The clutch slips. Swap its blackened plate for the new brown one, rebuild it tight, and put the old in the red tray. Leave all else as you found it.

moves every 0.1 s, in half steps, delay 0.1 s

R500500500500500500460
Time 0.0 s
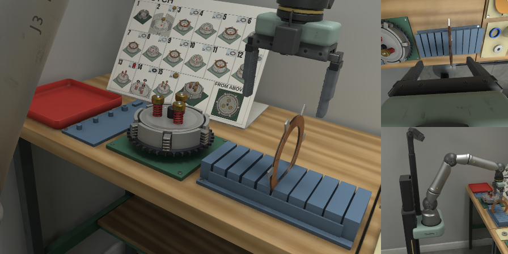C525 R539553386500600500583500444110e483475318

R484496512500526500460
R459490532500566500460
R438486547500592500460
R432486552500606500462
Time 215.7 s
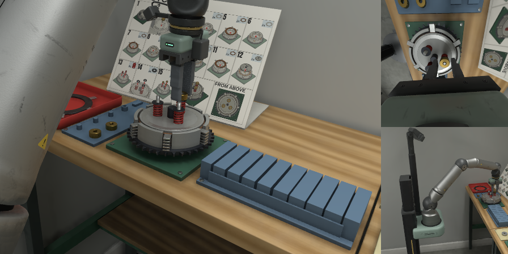C525 R500569432500600500541500591032e482491345

R500500500500386500500
R500500500500386500500
R500500500500388500500
R500500500500388500500
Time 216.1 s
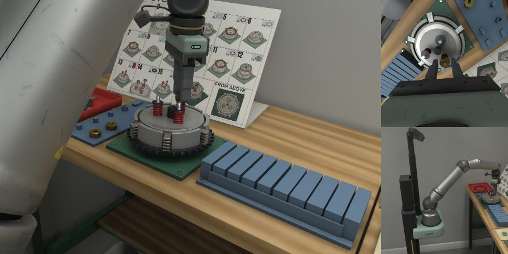C525 R500569432500600500456500590032e487492344

R500500500500388500500
R500500500500388500500
R498500501500412500500
R500500500500460500500
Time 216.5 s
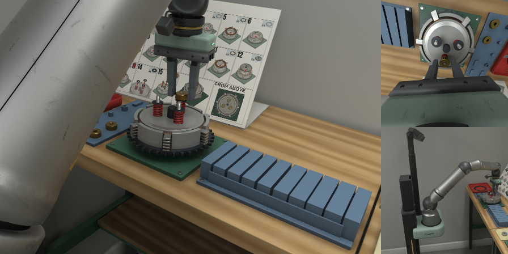C525 R500569432500600500404500526032e493494343

hold
R500500500500500500500
hold
R500500500500500500468
hold
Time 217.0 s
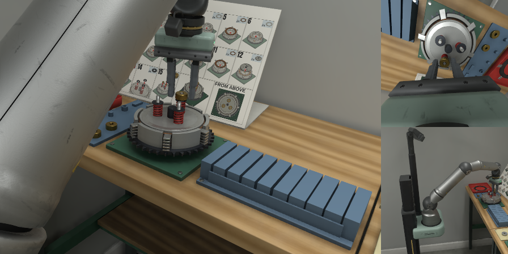C525 R500569432500600500401500517032e494495343

hold
hold
R500500500500526500500
R500500500500572500500
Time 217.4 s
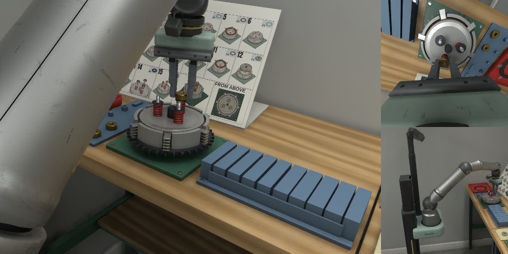C525 R500569432500600500402500520024e494495343

R500500500500604500500
R500500500500612500500
R500500500500612500500
R500500500500614500500
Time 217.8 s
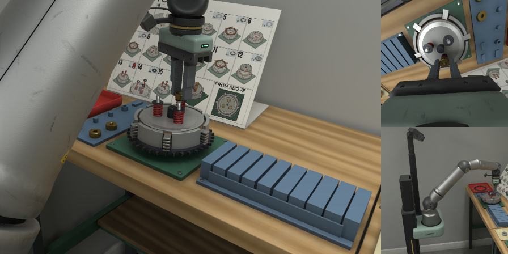C525 R500569432500600500444500583024e489493344

R500500500500614500500
R500500500500612500500
R500500500500612500500
R500500500500612500500
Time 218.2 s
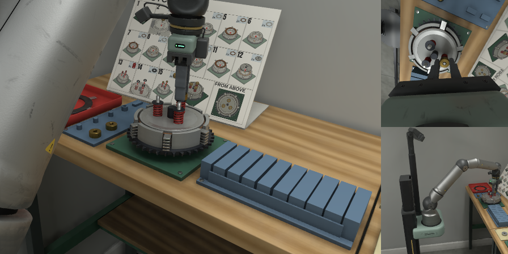C525 R500569432500600500527500596024e484491345

R500500500500612500500
R500500500499612498500
R500500500499614498500
R500500500500614500500
